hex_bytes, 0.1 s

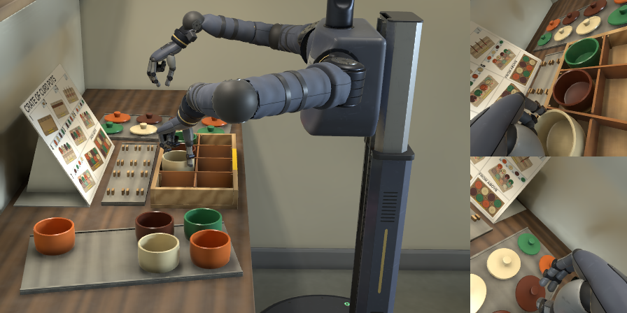R -228 609 2196, -1 100 -1, -98 -1 -19, 15, tips 15 32 125, 24 61 125, 6 62 125, -10 40 66, -21 39 60. L -140 685 1718, 0 100 -1, 72 0 -70, 56, tips 15 1 125, 16 -95 127, 7 -45 62, -10 -43 56, -22 -41 51. Base. Camera 762, 1 37 93, 100 -2 0

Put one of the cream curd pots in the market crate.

800800800800800800D818008008008008008008008008008008008008008008007FD7FE834800800800928800800800800800800800800800800800800800800800800800800
